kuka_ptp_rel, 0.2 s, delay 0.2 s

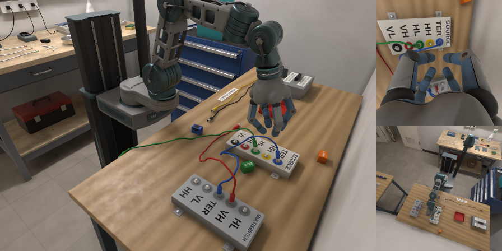R joints 2 -1 10 96 -5 58 52, 663 9 169, 27 4 -96, 64 -75 15, 32, tips 0 -26 158, 26 0 157, 0 25 158, -25 0 158. Torso joints 582. Base. Camera 817 -604 583, -49 64 -58, 78 62 2

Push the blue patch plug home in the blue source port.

PTP_REL {A1 -0.59, A2 -0.24, A3 0.46, A4 0.55, A5 0.88, A6 -1.04, A7 0.12}
